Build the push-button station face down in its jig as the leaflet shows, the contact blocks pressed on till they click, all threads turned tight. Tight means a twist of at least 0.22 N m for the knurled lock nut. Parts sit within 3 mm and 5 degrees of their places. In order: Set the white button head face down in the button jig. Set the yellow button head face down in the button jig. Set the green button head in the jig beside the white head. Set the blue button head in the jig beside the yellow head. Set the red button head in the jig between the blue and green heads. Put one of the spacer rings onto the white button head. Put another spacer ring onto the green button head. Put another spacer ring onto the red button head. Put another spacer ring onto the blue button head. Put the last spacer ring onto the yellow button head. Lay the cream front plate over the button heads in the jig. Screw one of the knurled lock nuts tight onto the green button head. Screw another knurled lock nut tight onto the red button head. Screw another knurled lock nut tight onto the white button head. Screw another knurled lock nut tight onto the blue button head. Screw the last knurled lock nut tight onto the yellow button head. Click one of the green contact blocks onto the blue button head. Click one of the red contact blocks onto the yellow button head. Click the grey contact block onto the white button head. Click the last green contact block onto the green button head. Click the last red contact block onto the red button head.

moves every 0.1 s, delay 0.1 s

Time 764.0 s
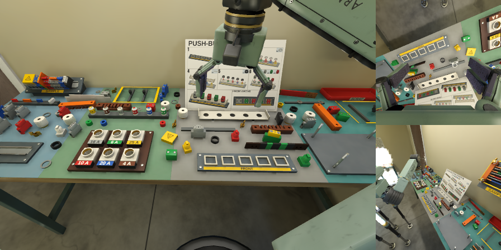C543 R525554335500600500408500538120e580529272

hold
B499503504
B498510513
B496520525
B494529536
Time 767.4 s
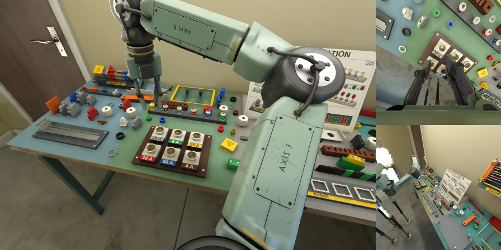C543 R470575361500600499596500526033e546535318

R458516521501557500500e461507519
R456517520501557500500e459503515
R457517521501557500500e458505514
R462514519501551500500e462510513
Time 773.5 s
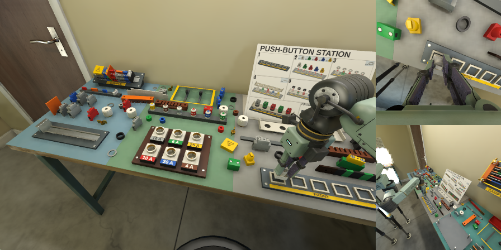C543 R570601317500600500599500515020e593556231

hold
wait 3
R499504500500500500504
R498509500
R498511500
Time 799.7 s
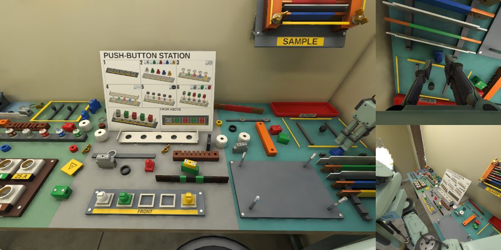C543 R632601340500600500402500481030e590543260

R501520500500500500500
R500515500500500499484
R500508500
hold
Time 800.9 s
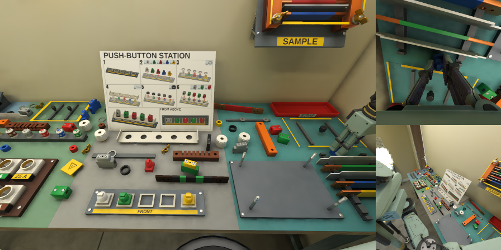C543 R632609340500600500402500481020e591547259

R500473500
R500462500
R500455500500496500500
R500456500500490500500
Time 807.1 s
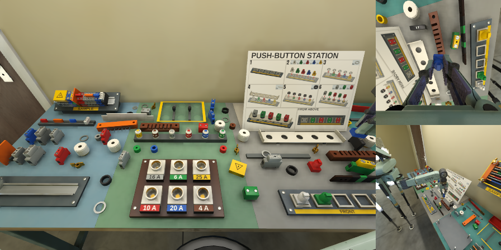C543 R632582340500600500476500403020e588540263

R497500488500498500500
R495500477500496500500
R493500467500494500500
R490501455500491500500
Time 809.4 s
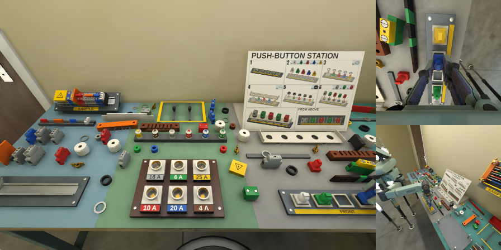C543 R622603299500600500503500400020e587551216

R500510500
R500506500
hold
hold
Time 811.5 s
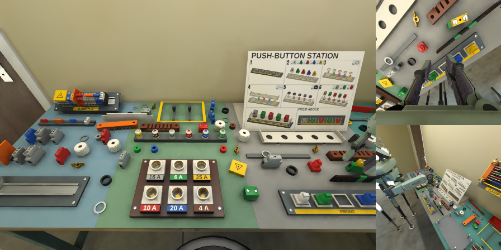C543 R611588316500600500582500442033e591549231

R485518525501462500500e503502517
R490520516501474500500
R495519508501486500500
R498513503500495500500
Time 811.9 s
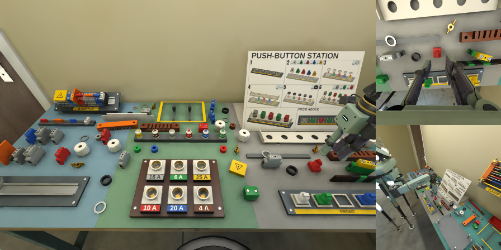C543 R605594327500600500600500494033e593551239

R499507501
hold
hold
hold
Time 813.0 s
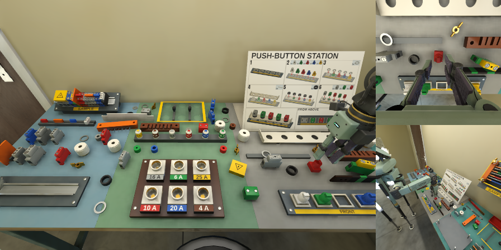C543 R605600327500600500600500499030e594554239

R500520501
R500515500500500500484
R500508500
R500504500
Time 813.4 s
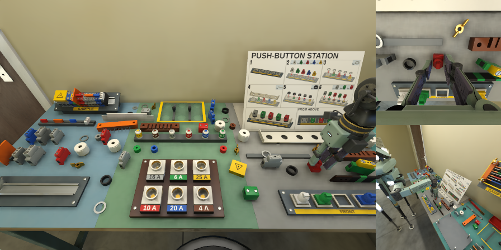C543 R605608327500600500600500498027e594558238

R500501500
hold
R500501500500500500492
hold
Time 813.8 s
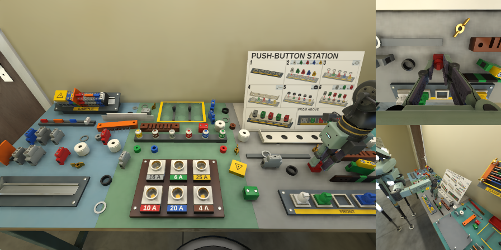C543 R605609327500600500600500498020e595558238

R500500500500500500490
R500495500
R500486500
R500471500
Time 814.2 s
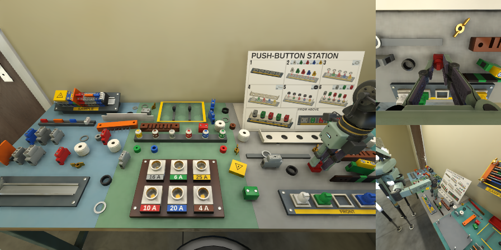C543 R605608327500600500600500498020e594558238

R500460500
R500454497500504500500
R501456493500511500500
R502467484500525500500
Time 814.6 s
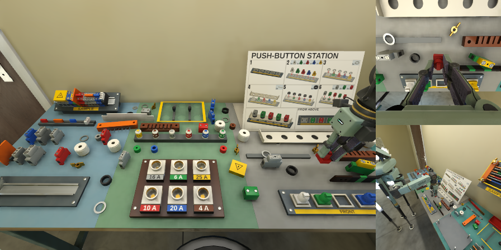C543 R605594327500600500600500497020e593551239

R502477476500538501500
R503487468500548501500
R504494465499554501500e488488468
R504501464499556500500e492500468
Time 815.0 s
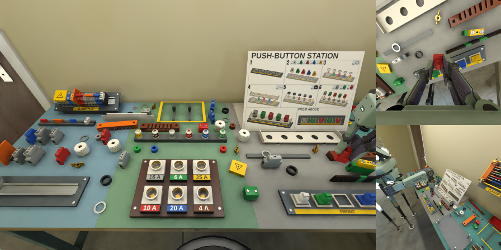C543 R606584320500600501591500459020e588542231

R504506465499556500500e491502468
R503514469499548500500
R503522475499540501500
R502532483500527501500
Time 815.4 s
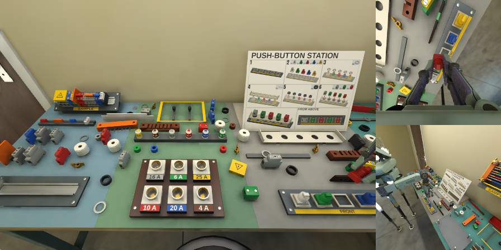C543 R607585304500600500530500405020e584541218

R501537492500514500500
R500532498
R500522500500501500500
R500512500
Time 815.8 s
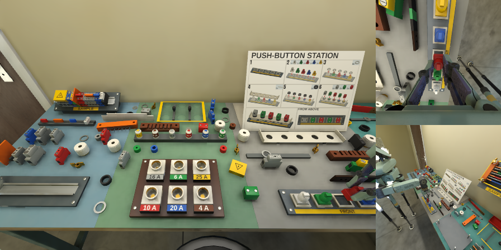C543 R607599299500600500504500400020e583545213

R500505500
hold
hold
R500500500
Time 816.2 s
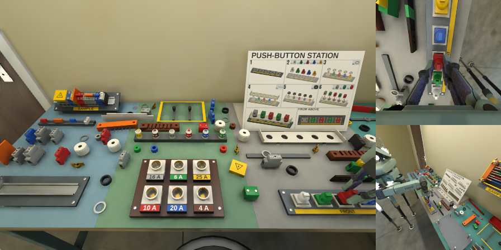C543 R607602299500600500504500400020e584546212

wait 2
R500504500500501500504
R500509500
R500511500
R500510500
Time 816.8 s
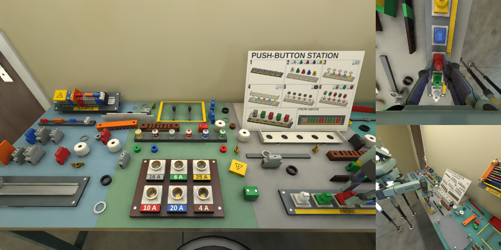C543 R607604299500600500503500400020e584547212

R500506500
hold
R500501500
hold
R500501500500500500510
hold
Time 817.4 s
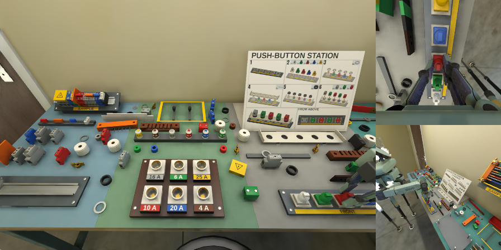C543 R607606299500600500503500400020e584548212

hold
hold
R500499500
R500494500
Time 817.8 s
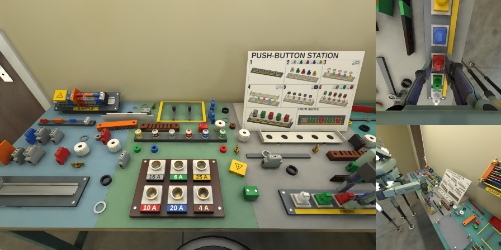C543 R607606299500600500503500400030e584548212

R500486500
R499475501
R495465502500498500513
R481464506500493500500
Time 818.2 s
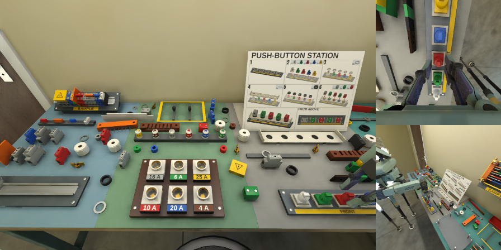C543 R607601300500600500503500400030e583546212

R465470512500487500500
R450480517500481500500
R443490519500478500500
R440497520500477500500e513510521
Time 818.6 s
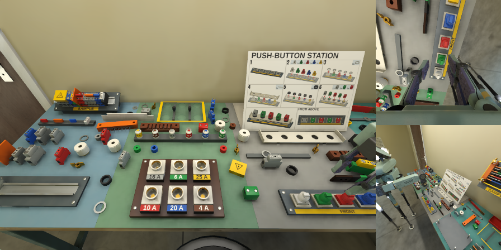C543 R595589304500600501520500402043e582540215

R440499520500477500500e517516528
R438501521500477501500e515510533
R438501521499477501500
R438500521500477501500
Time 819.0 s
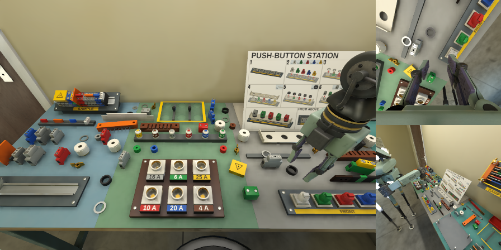C543 R570588312501600500550500413043e587543225

R439500520500477501500
R440500519500477501500
R438500520500477501500e500496555
R439500519500478501500e501508563
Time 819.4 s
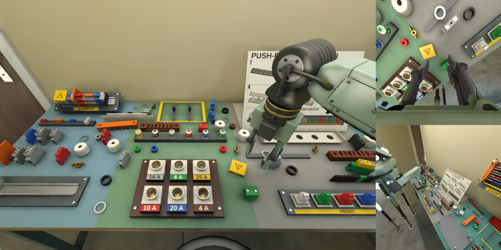C543 R545588321501600500575499434043e589539243

R438500519500477501500e496507567
R439501518500477501500e487498564
R439500518501477501500e480496562
R438500518501477501500e476507569
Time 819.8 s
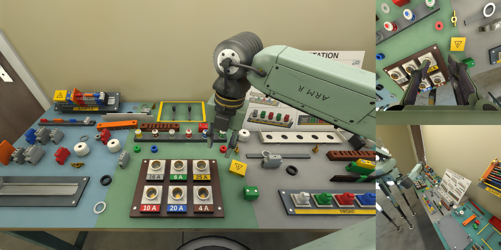C543 R520588329500600499592499461043e586539269

R440500518500478500500e471508567
R438501517500477500500e464503562
R438500517501477501500
R437500516501477501500
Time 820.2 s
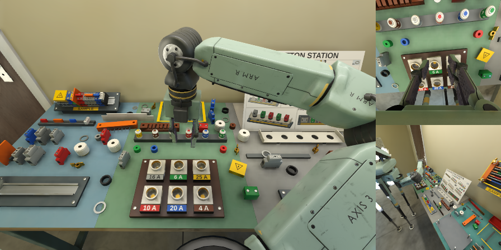C543 R495588336501600500600499493043e574540296

R438500517500477501500
R439500517500478501500
R438500517501477501500
R439500516501477501500
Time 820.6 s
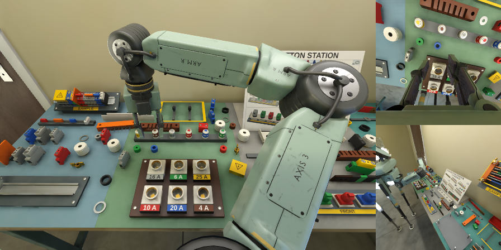C543 R470588343500600499597500525043e554539315

R438500517501477501500
R437500518501477501500
R439500517501478501500
R439500517501478501500
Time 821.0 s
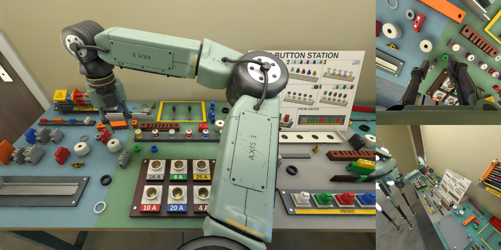C543 R447587349500600499586500552043e530540328

R439501518501477501500
R438503518501477501500
R441507517501478501500
R449513515501481501500
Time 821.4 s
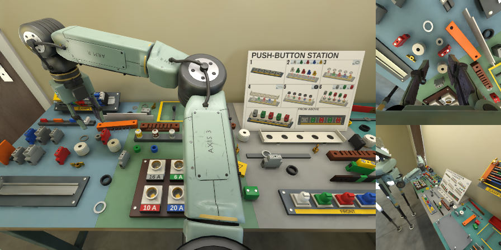C543 R419588356500600499562500579043e504543333

R461519512501485501500
R477520509501491501500
R489517506501496501500
R498511504
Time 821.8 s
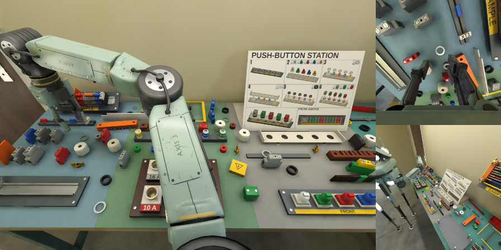C543 R402593360501600499543500590043e486549332

R501506502
hold
hold
hold
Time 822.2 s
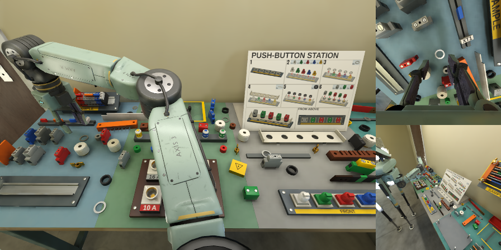C543 R401598361500600500542500591043e486551333

hold
hold
R500504502500500500497
R500510504
R500521504
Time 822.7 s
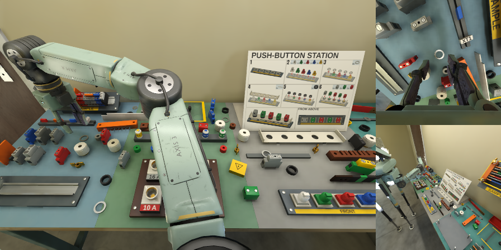C543 R401599362500600500542500591040e486551333

R500528502
R500529501
R500524500
R500518500
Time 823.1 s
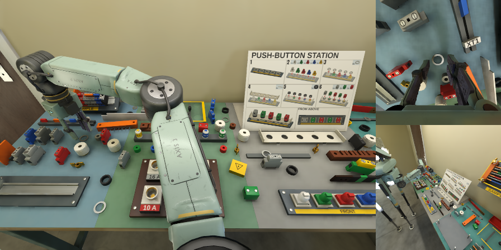C543 R401609363500600500542500591040e487556334

R500512500
R500506500
R500502500500500500486
hold
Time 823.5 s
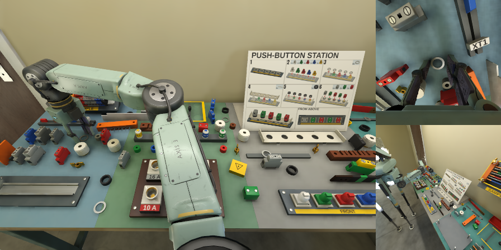C543 R401613363500600500542500591040e487558335

R500501500
hold
hold
hold
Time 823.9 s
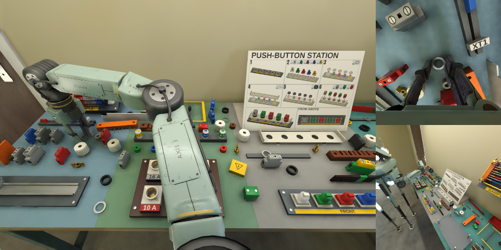C543 R401614363500600500542500591030e487558335

R500501500500500500495
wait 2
R500495500500500500490
R500487500
R499473500
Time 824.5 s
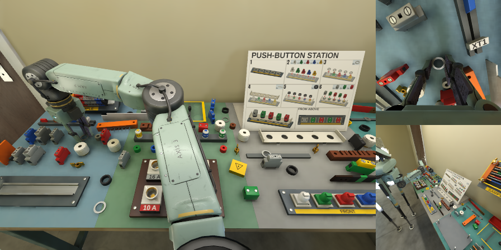C543 R401613363500600500542500591030e487558335

R500462499
R505455498
R513456497
R530463493
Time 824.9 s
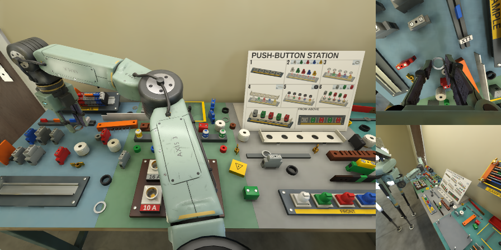C543 R402597362500600500542500591030e486551333

R546474489
R557487486
R561495485
R562500485499500499500
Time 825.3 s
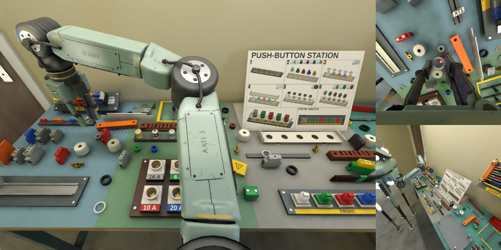C543 R421587357499600501542499591030e504544333

R563500484
R563501484
R563501484
R563501485
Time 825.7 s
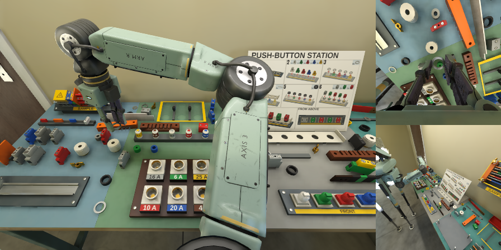C543 R446587351499600501542499591030e530543329

R563500485
R563501484
R562501484
R562501484
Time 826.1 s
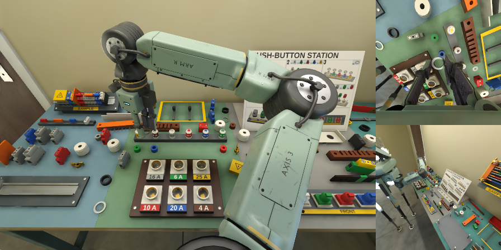C543 R472587344500600501542499591030e553545319

R562500484
R563501485e547499449
R563501485e544500445
R562500483e539496439
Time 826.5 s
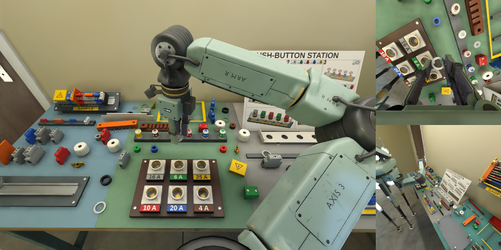C543 R497588338500600501542500591030e574548302

R562500482e534502438
R560500482e527496434
R560501481e522501436
R559500480e516497433
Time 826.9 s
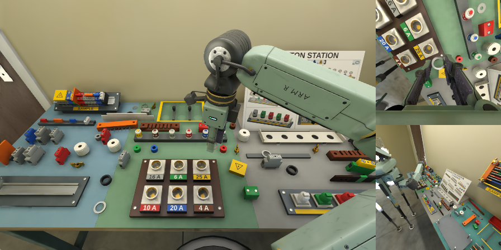C543 R522588330500600500542500591030e588548276

R560500478500500500500e512503434
R560500475e505499432
R558500473e501502436
R555500471e493495438
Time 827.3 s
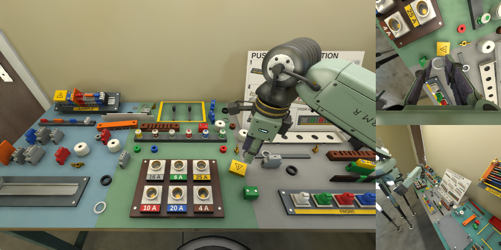C543 R546588320499600501542500591030e593549248

R554501468e491501441
R553505467e486498443
R551510467e486504448
R541519473e490511461
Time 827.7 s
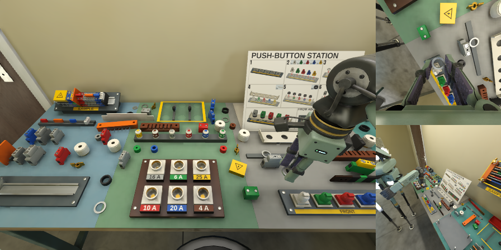C543 R565589309499600500542500591030e589549224

R528526482e496518475
R515526491e500517488
R506519497e501511495
R501511500
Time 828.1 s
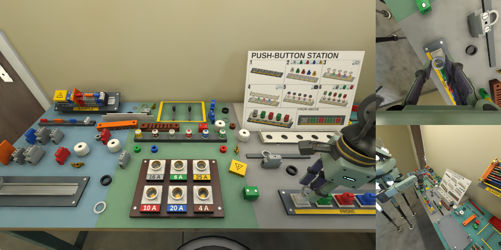C543 R578598300500600500542500591030e586554212

R500505500
hold
hold
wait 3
R500504501500500500505
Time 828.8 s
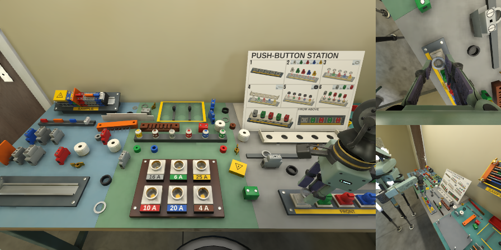C543 R578600300500600500542500591030e586556211

R500509501
R499512500
R500513500
R500511500
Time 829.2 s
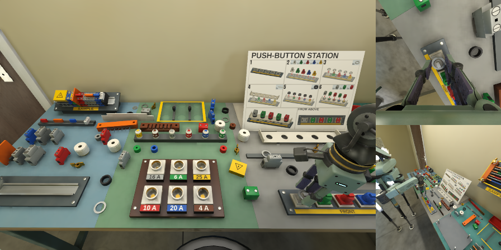C543 R578604300500600500542500591030e587557211

R500510500
R500506500
hold
hold
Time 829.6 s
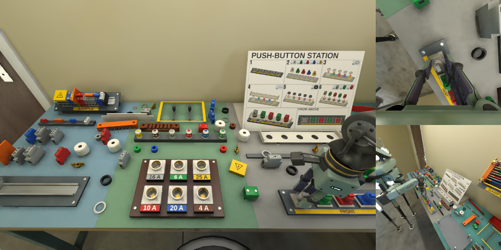C543 R578607300500600500542500591030e587559211

R500500500500500500510
R500500500500500500508
hold
hold
R500497500
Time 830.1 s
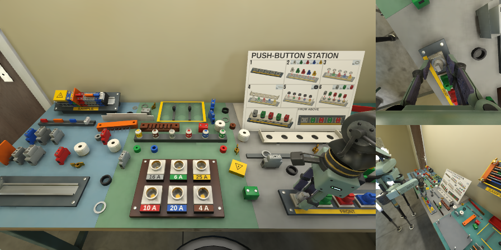C543 R578607300500600500542500591038e587559211

R500491500
R499480500
R498467501
R489462506500500500505
